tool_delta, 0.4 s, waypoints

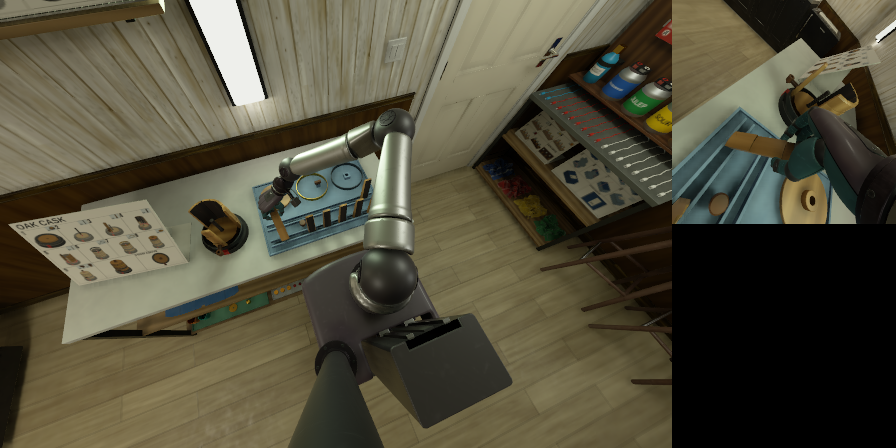R -243 795 417, 1 100 0, -90 0 -44, 16, tips 15 25 125, 15 68 126, 6 44 66, -9 41 59, -21 41 53. Base. Camera 919, 0 90 43, 100 0 0

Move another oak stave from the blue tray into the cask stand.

R572501464500441500485t501507499i501495499m500500500r500500500l501500500
